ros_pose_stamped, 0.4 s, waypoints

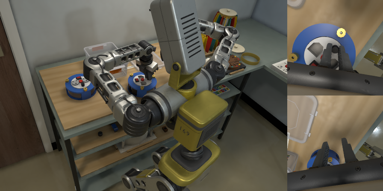R 370 -310 985, 0 0 -100, -89 -45 0, 30. L 362 -148 909, 4 -26 -96, -99 -13 0, 16. Base. Camera -357 618 1705, 52 -54 -66, -67 -74 7
right_pose: {position: {x: 0.3698, y: -0.3097, z: 0.9850}, orientation: {x: 0.852, y: -0.523, z: -0.001, w: 0.002}}
right_gripper: {position: 0.0305}
left_pose: {position: {x: 0.3616, y: -0.1479, z: 0.9092}, orientation: {x: 0.745, y: -0.653, z: 0.101, w: 0.087}}
left_gripper: {position: 0.0158}
base: {forward: 0.0000, left: 0.0000, turn_left: 0.000}

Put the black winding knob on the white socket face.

right_pose: {position: {x: 0.3700, y: -0.3097, z: 0.9849}, orientation: {x: 0.852, y: -0.523, z: -0.001, w: 0.002}}
left_pose: {position: {x: 0.3615, y: -0.1468, z: 0.8987}, orientation: {x: 0.746, y: -0.653, z: 0.099, w: 0.086}}
left_gripper: {position: 0.0003}
base: {forward: 0.0000, left: 0.0001, turn_left: 0.000}
